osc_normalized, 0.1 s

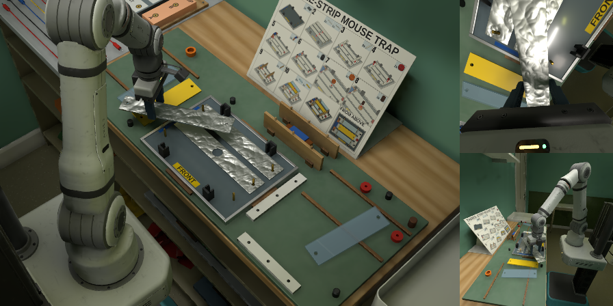R 382 265 90, 1 1 -100, -83 -57 -1, 49. Base. Camera -121 -663 1181, 39 49 -78, 77 -63 -1

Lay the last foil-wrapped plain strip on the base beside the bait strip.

[-0.010, -0.144, 0.001, 0.003, -0.006, -0.163, 0.31, 0.000, 0.000, 0.000]
